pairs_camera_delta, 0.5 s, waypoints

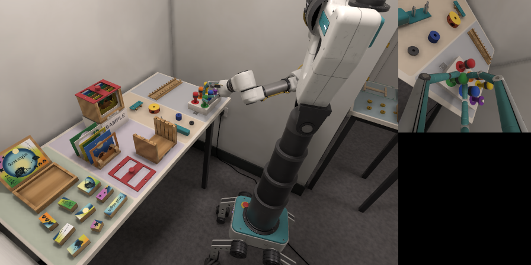R 32 -190 1241, -56 10 82, 39 -84 37, 22, tips 0 -19 198, 10 6 198, -17 11 198. Base. Camera 1595, 4 -74 -68

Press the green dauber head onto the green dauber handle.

position x=+1 y=+13 z=+10 rotation rx=-0.4 ry=+0.3 rz=-0.3 grip=+4 thumb thumb_x=+0 thumb_y=+28 thumb_z=-11 index index_x=-34 index_y=-20 index_z=-19 middle middle_x=+35 middle_y=-21 middle_z=-17 | base forward=+0 left=+0 turn_left=+0.0
